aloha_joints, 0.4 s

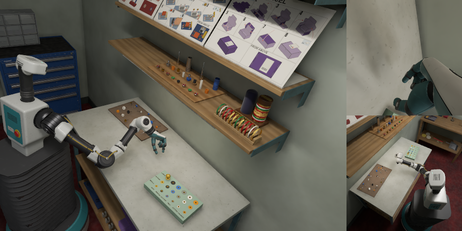R joints 27 53 94 13 -95 -2, 436 -636 78, -40 -53 -75, 90 -37 -22, 22, tips 15 21 124, 15 73 125, 6 43 74, -10 40 66, -22 39 59. Torso joints 238. Base. Camera -623 -1192 1189, 74 35 -57, 50 -85 13
[0.469, 0.932, 1.639, 0.229, -1.664, -0.042, 0.23, 0.015, 0.021, 0.124, 0.015, 0.073, 0.125, 0.006, 0.043, 0.074, -0.010, 0.040, 0.066, -0.022, 0.039, 0.059, 0.238, 0.000, 0.000, 0.000]

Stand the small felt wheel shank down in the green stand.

[0.697, 0.750, 1.611, 0.470, -1.702, -0.353, 0.23, 0.015, 0.021, 0.124, 0.015, 0.073, 0.125, 0.006, 0.044, 0.074, -0.010, 0.040, 0.066, -0.021, 0.039, 0.059, 0.238, 0.000, 0.000, 0.001]
